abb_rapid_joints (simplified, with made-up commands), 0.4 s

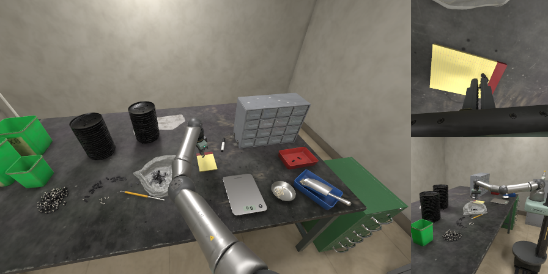R joints -31 102 -108 54 -76 -90 -133, 744 34 60, 7 -16 -99, 92 38 0, 4. Torso joints 527. Base. Camera 16 136 789, 76 -13 -64, -17 -99 0
MoveAbsJ [-30.7,102.3,-108.4,54.4,-76.2,-90.4,-133.2], v10, fine, tool0;
g_MoveTo 3.9;
Set_torso [526.9];
Set_base [0.0,0.0,0.0];

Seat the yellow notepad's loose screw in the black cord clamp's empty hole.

MoveAbsJ [-32.2,104.5,-109.5,55.4,-76.4,-86.7,-138.0], v40, fine, tool0;
g_MoveTo 0.0;
